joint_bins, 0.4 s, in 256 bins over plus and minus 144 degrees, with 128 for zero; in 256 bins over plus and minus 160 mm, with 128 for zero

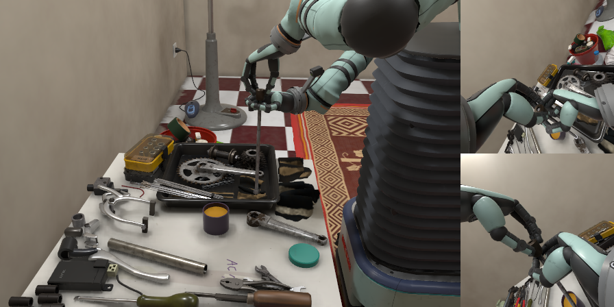R joints 29 10 -52 77 68 33 22, 495 91 636, 37 93 0, 93 -37 0, 0, tips 14 34 90, 16 42 91, 5 38 52. L joints 64 47 -70 118 48 -84 92, 483 63 669, 0 0 -100, -93 37 0, 13, tips 12 -26 104, 18 -51 105, 3 -53 105. Torso joints 117. Camera 483 937 969, 7 -88 -46, -100 -8 0

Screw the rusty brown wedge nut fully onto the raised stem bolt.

128 128 128 128 128 128 128 1 128 127 128 128 128 128 128 127 132 128 128 128 128 128 128 128 0 128 128 128 128 128 128 128 128 128 128
